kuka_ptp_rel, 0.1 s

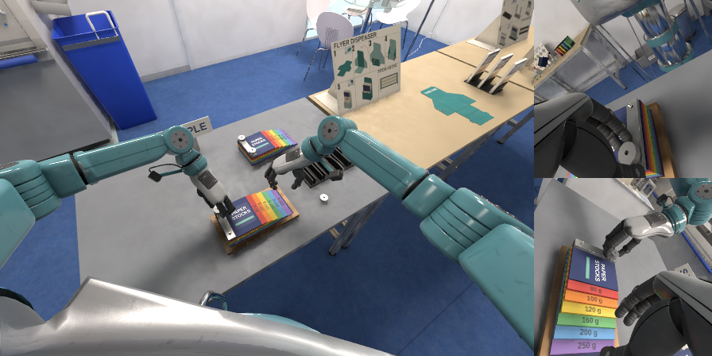R joints 61 6 -67 58 84 -66 -58, 479 46 118, 0 0 -100, -13 99 0, 39, tips 15 20 124, 21 74 126, 4 74 125. L joints 50 49 -67 88 100 -73 -86, 382 222 80, 0 1 -100, 39 92 1, 30, tips 15 -24 124, 21 -69 125, 4 -69 126. Torso joints 438. Base. Camera 104 16 637, 60 13 -79, 21 -98 0

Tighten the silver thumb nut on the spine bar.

R: PTP_REL {A1 0.01, A2 -0.04, A3 0.01, A4 -0.09, A5 0.02, A6 -0.01, A7 -0.06}
R: GRIP(39.6)
L: PTP_REL {A1 -2.35, A2 2.89, A3 0.51, A4 4.46, A5 -4.06, A6 7.30, A7 11.68}
L: GRIP(29.2)
